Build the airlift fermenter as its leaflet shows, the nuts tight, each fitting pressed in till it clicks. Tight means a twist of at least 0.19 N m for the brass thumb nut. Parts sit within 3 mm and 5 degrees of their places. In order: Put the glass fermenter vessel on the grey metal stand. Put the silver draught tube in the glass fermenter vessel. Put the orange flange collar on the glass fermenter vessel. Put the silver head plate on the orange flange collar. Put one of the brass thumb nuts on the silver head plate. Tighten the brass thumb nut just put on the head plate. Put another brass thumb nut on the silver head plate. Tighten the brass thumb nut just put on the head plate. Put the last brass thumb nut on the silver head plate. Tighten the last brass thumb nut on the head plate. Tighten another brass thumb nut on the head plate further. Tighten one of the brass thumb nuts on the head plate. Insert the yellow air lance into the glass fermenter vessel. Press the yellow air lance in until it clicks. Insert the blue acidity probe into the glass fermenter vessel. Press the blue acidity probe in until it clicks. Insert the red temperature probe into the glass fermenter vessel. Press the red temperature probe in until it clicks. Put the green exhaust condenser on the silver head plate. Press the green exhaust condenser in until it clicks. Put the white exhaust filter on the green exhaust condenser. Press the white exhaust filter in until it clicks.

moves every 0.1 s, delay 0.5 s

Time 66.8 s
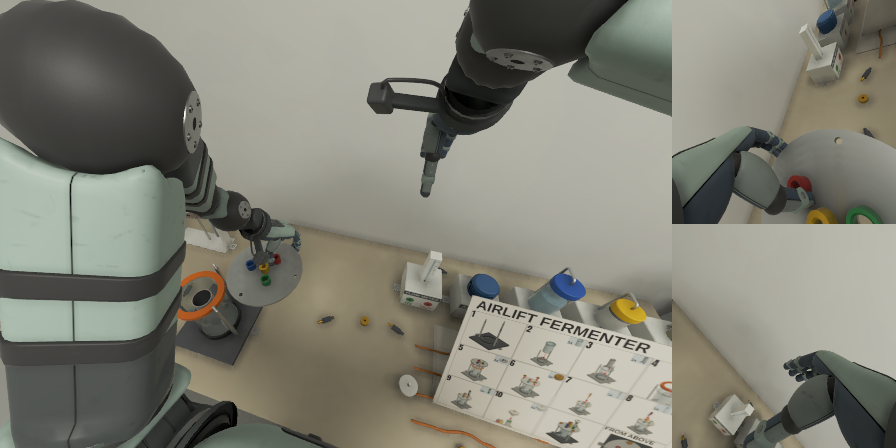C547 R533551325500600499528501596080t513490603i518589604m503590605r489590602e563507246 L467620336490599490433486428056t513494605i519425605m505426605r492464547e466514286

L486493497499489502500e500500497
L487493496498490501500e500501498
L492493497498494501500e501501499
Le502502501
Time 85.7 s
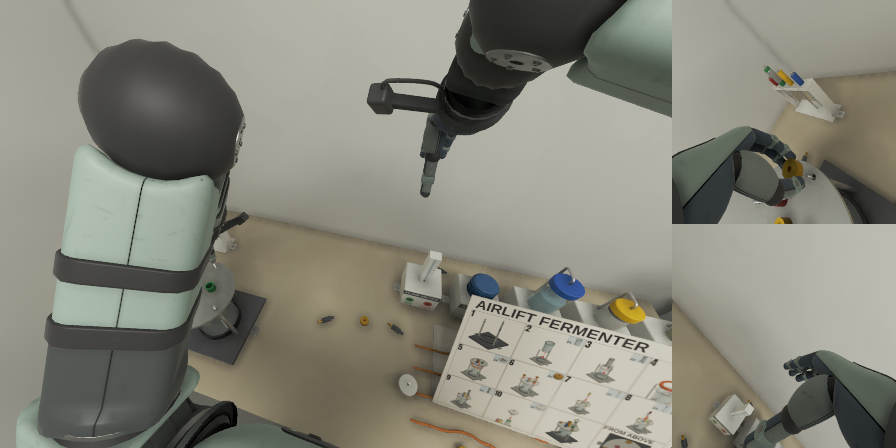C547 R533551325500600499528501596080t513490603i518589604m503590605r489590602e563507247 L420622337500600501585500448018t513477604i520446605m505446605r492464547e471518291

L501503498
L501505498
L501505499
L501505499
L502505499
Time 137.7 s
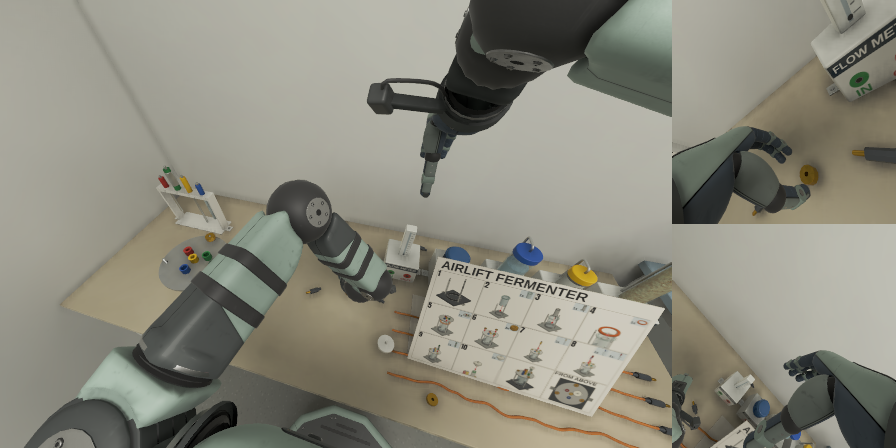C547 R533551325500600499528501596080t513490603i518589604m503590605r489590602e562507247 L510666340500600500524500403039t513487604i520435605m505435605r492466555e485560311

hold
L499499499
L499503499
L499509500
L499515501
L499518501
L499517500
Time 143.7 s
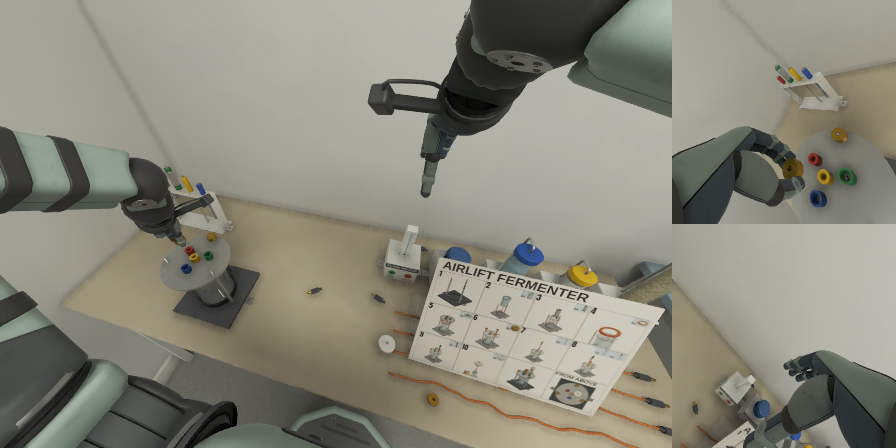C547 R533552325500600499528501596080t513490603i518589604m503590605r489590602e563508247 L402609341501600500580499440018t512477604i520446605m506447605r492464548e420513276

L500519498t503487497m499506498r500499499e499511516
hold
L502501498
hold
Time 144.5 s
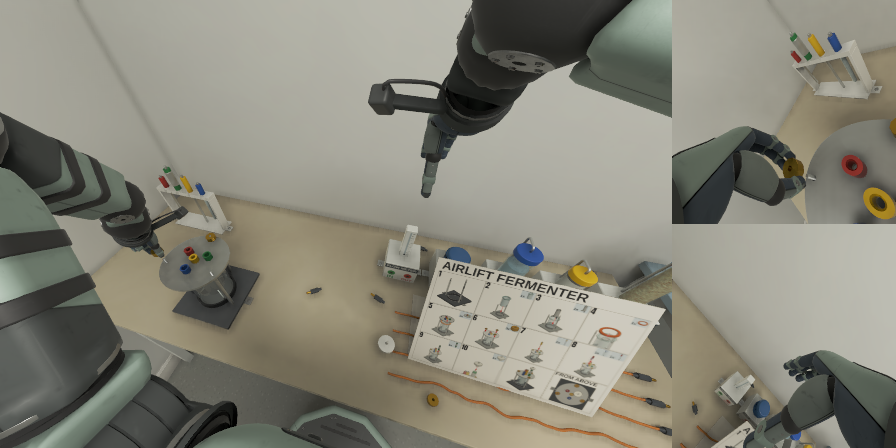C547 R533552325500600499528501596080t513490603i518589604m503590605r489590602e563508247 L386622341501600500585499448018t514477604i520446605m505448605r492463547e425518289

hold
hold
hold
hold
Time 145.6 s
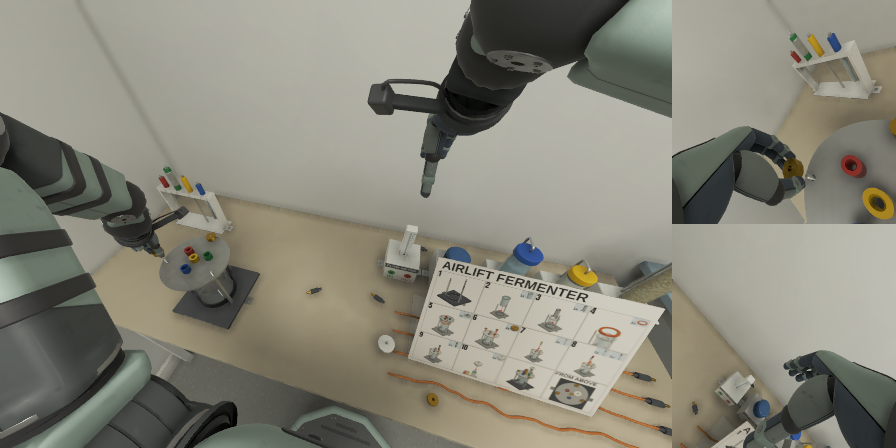C547 R533552325500600499528501596080t513490603i518589604m503590605r489590602e563508247 L387623341501600500585499448018t513477604i520446605m505447605r492463547e425518289

L502504498
L502504498
L501504497
L501504497
L501504498
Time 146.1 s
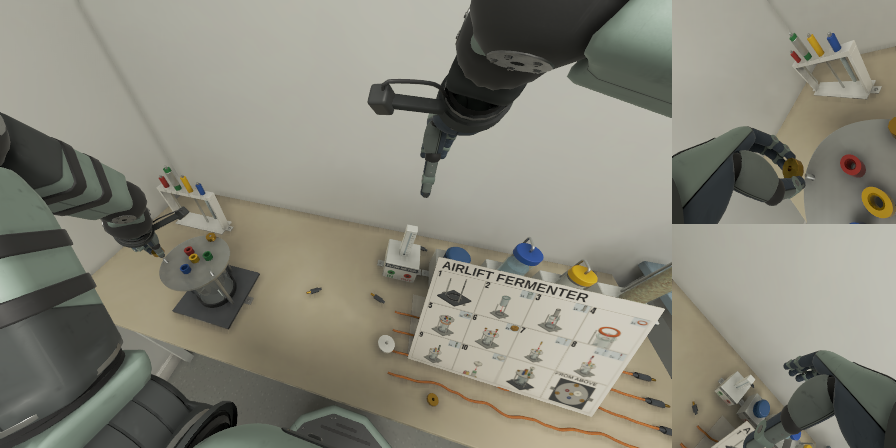C547 R533552325500600499528501596080t513490603i518589604m503590605r489590602e563508247 L387623341501600500585499448018t513477604i520446605m505447605r492463547e425518289

L501504499
L501505499
L501505499
L501504499
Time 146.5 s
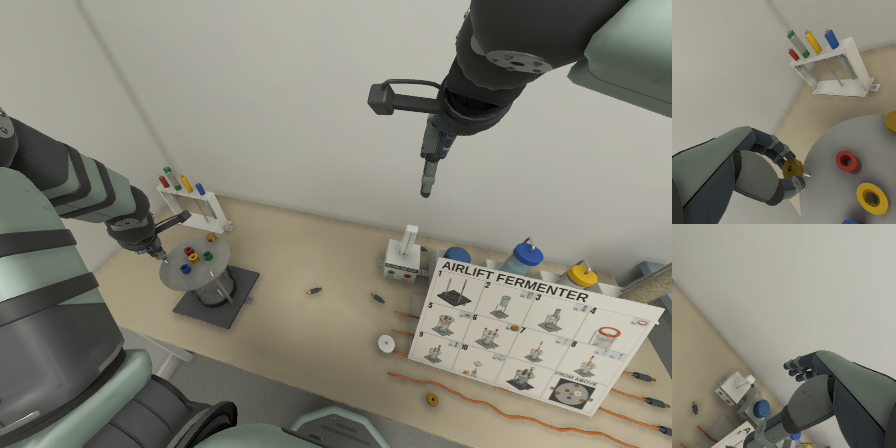C547 R533552325500600499528501596080t513490603i518589604m503590605r489590602e563508247 L387625341501600500585499448018t513477604i520446605m505447605r492463547e425519290

L501504499
L501504498t500486496i499508498
L501505498
hold
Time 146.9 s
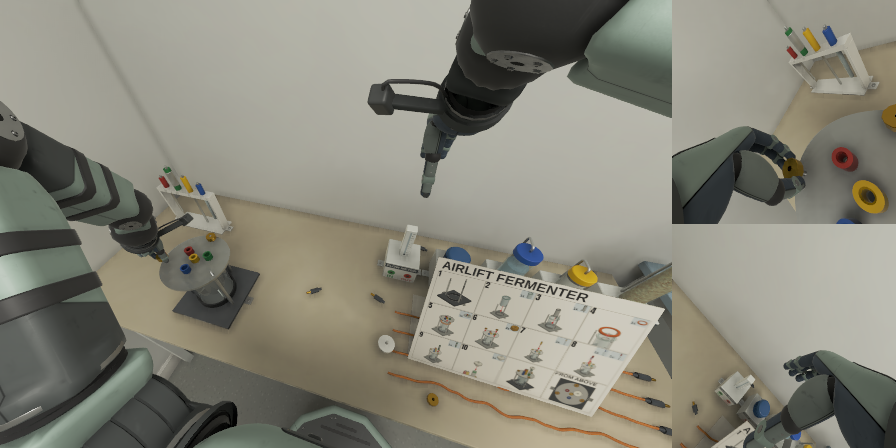C547 R533552325500600499528501596080t513490603i518589604m503590605r489590602e563508247 L387628341501600500585499448018t513477604i520446605m505447605r492463547e424521292

L501499499
hold
L501499498
hold
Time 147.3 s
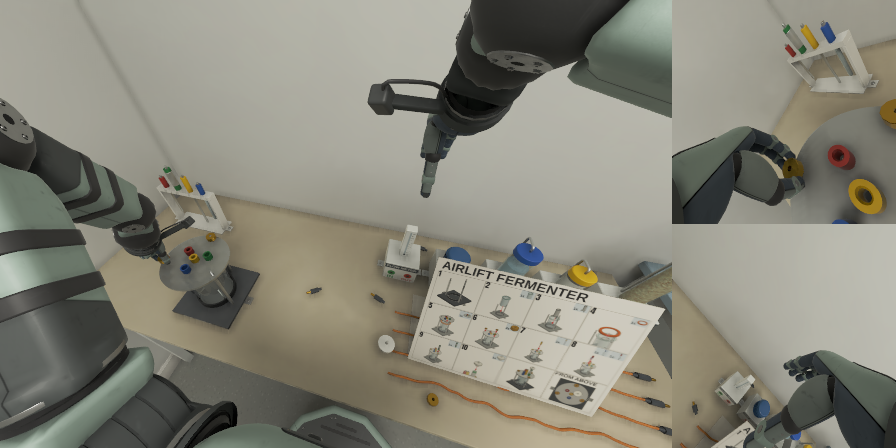C547 R533552325500600499528501596080t513490603i518589604m503590605r489590602e563508247 L387630341501600500585499448017t512476604i520445606m505447605r492463547e424522293

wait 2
L501499498500513500500
L501499498500528500500t502483495i499511497m500507498
L501499498500540500500t502482494i498512496m500508497
L501500497500548500500e467503476
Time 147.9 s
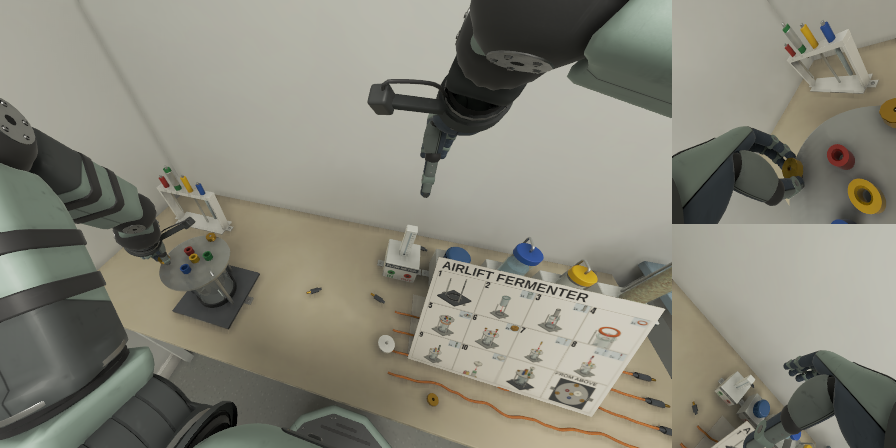C547 R533552325500600499528501596080t513490603i518589604m503590605r489590602e563508247 L387630341501600500585499448017t512476604i520445606m505447605r492463547e424522293

L501500498500552500500e480508492
L501500498500553500500e493514512
L502499498500554500500e492521519
L502499497500556500500
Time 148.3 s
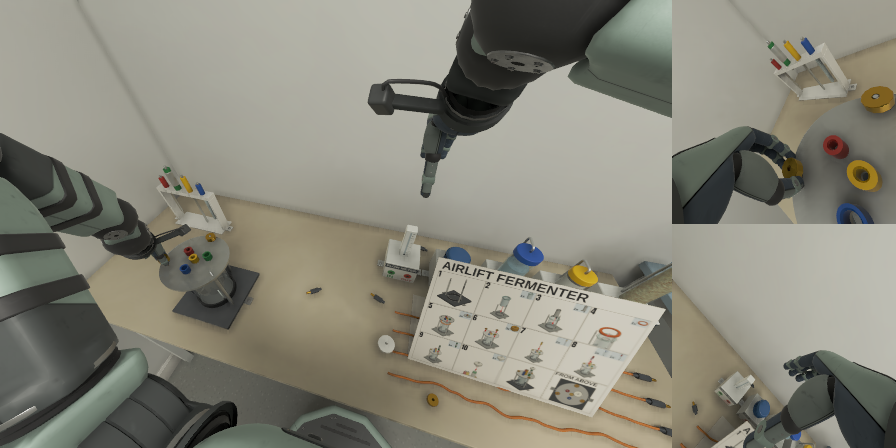C547 R533552325500600499528501596080t513490603i518589604m503590605r489590602e563508247 L387630340501600500569499428017t512476604i521445606m505446605r492463547e419521290

L502500497500556500500
L501500496500556500500
L502500496499556500500
L502500497499556500500
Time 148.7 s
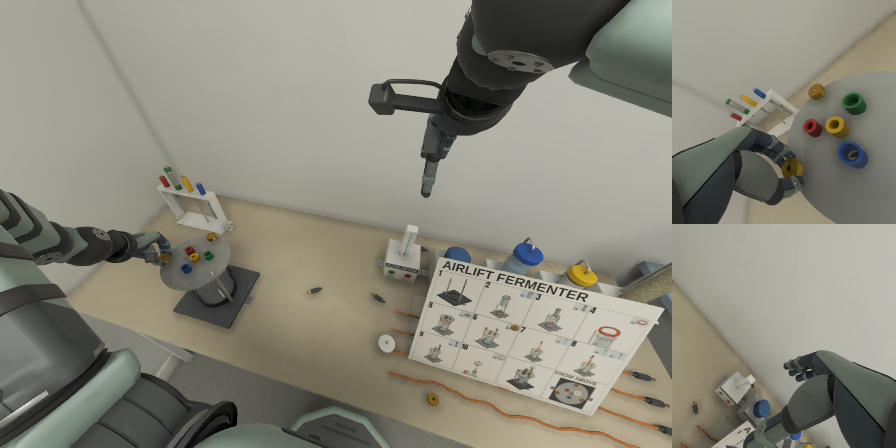C547 R533551325500600499528501596080t513490603i518589604m503590605r489590602e564508247 L387630341501600500504500400017t512475604i520445606m505446605r492463547e412523286

L502500497499556500500
L502500496499555500500e481546505
L500500496500555501500t505481494i499510497e488543507
L500500496500555501500e498536513
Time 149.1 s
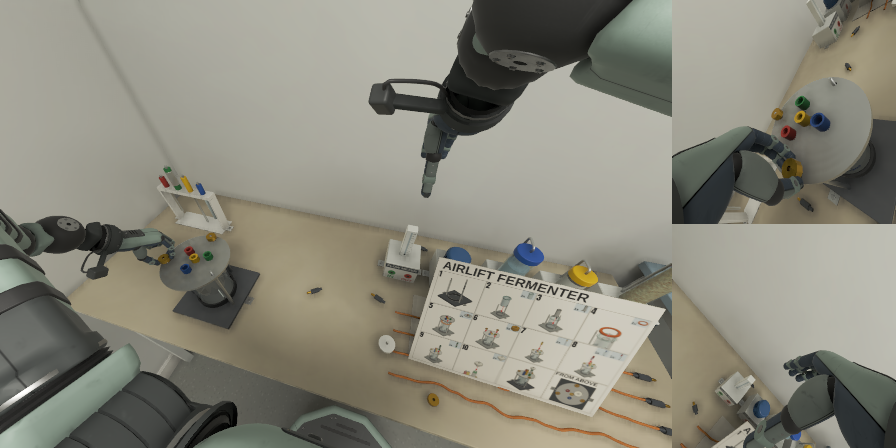C547 R533551325500600499528501596080t513490603i518589604m503590605r489590602e564508247 L388630341500600500424500435017t511476604i520446605m505446605r492463547e401538290

L500500496499555501500e509526520
L500500497498554500500
L500500497499555500500e523508526
L500500497499555501500e531495527
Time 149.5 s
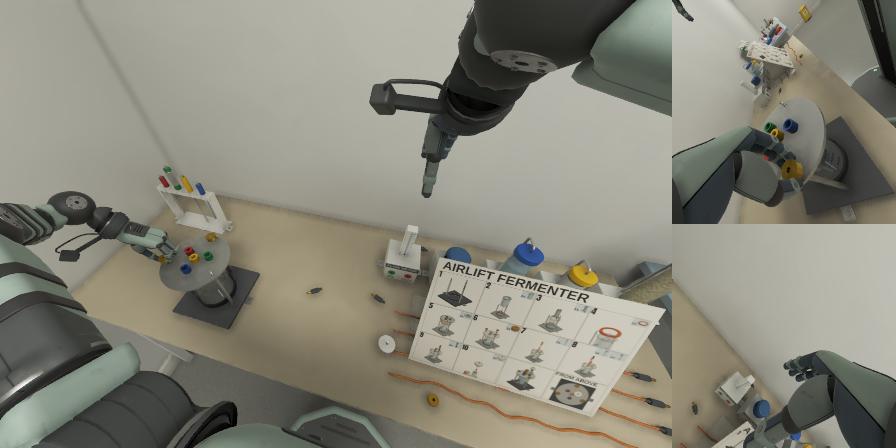C547 R533552325500600499528501596080t513490603i518589604m503590605r489590602e564508247 L388630340500600500400500509017t510477604i520447605m505447604r492463547e393555293

L500500497499555501500e537491528
L499500498499554501500e542493528
L499500498499544501500e540499525
L500500498499531501500t505480494m500506498e541500522
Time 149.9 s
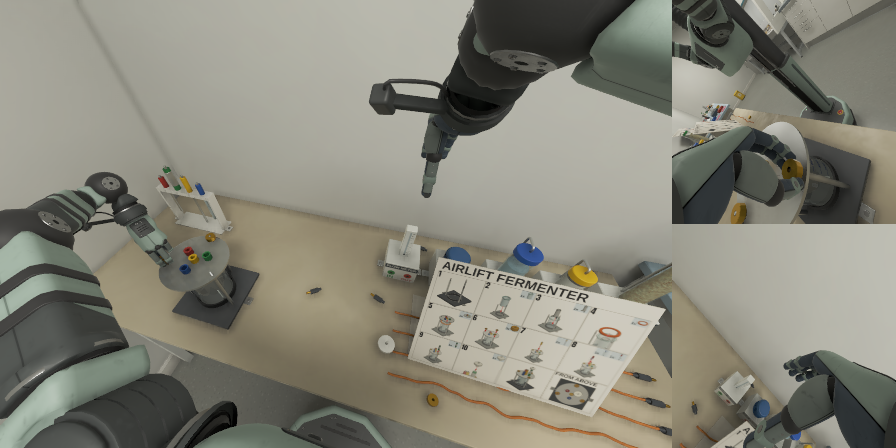C547 R533552325500600499528501596080t513490603i518589604m503590605r489590602e563507246 L387630340500600501429499570017t511477604i520447605m505447604r492463547e396562299

L500500497499523500500t505481494
L500499498500515501500t502491498i499505499m500503499
L500499498501507501500t499500500i500499500m500499500
hold
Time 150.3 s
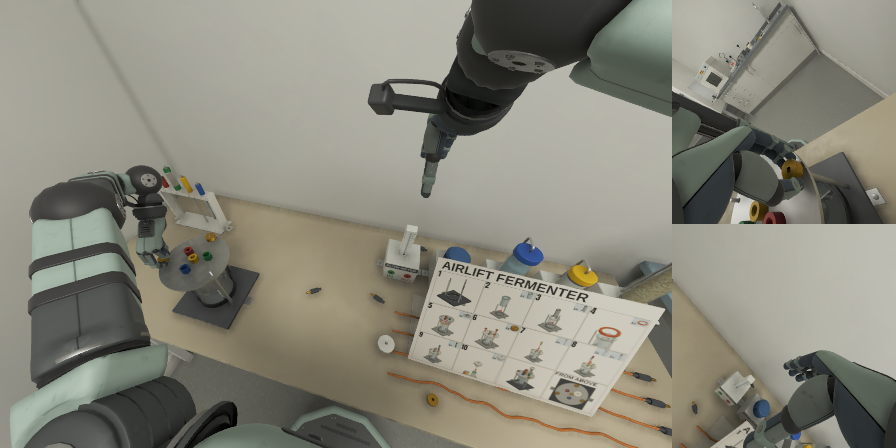C547 R533552325500600499528501596080t513490603i518589604m503590605r489590602e563508247 L387630340500600501499499600017t511477604i520447605m505448604r492463547e410559310

Lt499500500m500499500
Lt500500499i500499500m500499500
Lt500501500i500498500m500498500
Lt501504500i500494500m500494500r500500501
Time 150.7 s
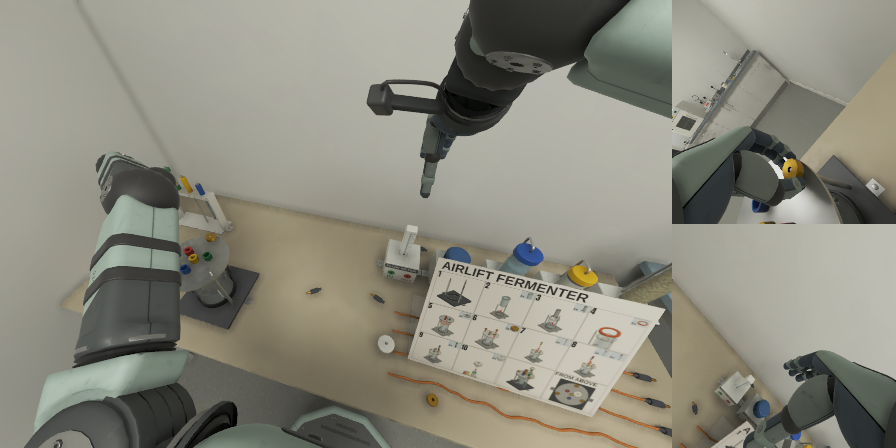C547 R533552325500600499528501596080t513490603i518589604m503590605r489590602e563507246 L387630340500600500528500596018t512478604i520446606m504448605r492463547e427559317

Lt501506500i500493500m500492500r500501504
Lt501504500r500501504
Lt501501500m501497500r500501504
Lr500501504
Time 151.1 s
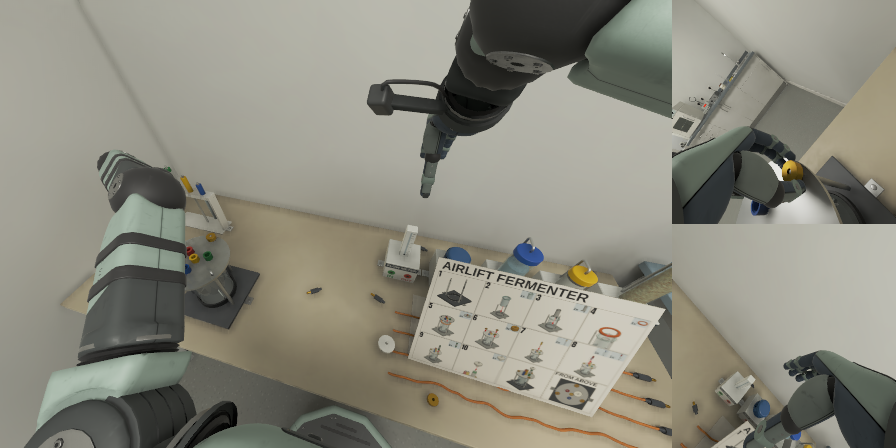C547 R533552325500600499528501596080t513490603i518589604m503590605r489590602e563507247 L387630340500600501528499596022t511480604i520445605m504446605r492463547e429559318

L501499498r500501504
Lr500501503
Lr500501502
hold
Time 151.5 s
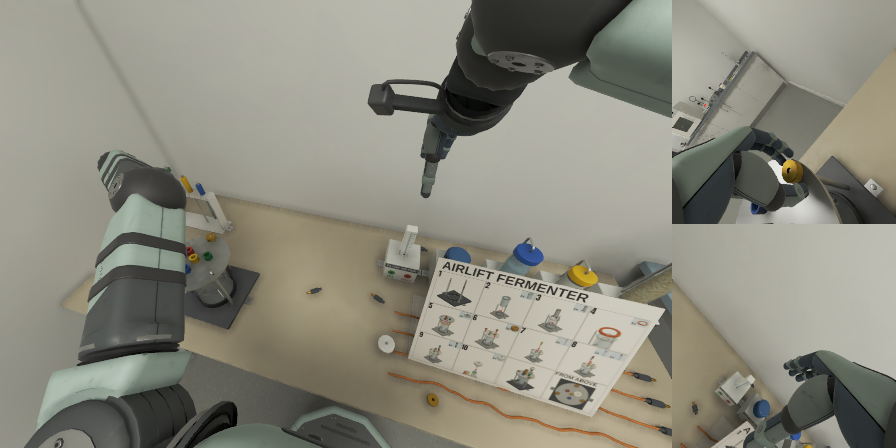C547 R533552325500600499528501596080t513490603i518589604m503590605r489590602e563507247 L387630340500600501528499596034t512485604i520438605m505438605r492464550e429559318

hold
hold
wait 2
L501499497
hold
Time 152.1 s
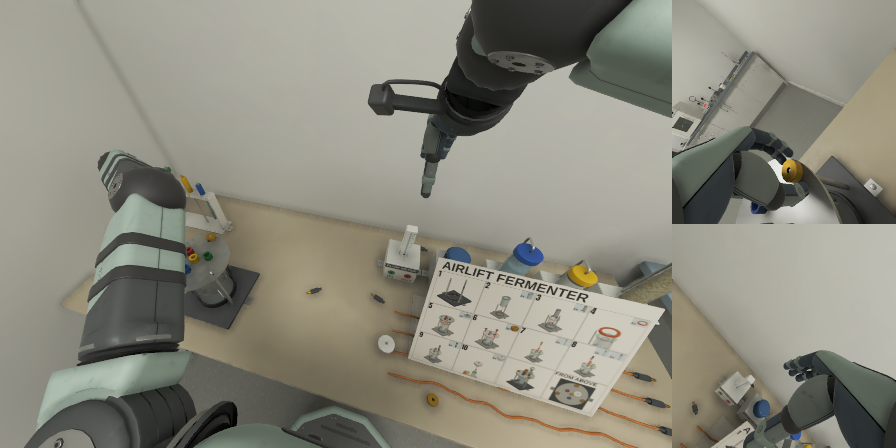C547 R533552325500600499528501596080t513490603i518589604m503590605r489590602e563508247 L387630340500600501528499596034t512484604i520438605m505438605r492466555e429559318

hold
L501500498500498500500
L501500498500488500500e480490491
L500500497500476501500
L501499497500463500500
L501499497501452500500
L502498498501446500500
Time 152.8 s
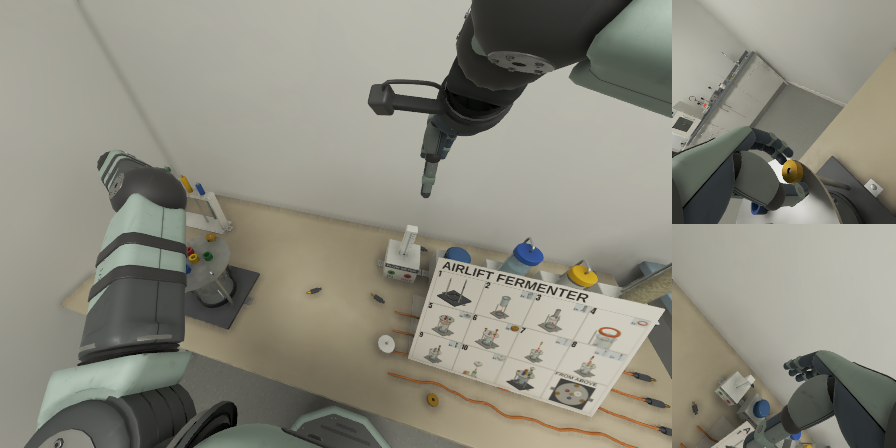C547 R533552325500600499528501596080t513490603i518589604m503590605r489590602e563508247 L387630340500600501528499596034t512484604i520438605m505438605r492466555e430559318

L503498498500445500500
L502498498500445500500
L502499498500445500500
L501499498500445500500
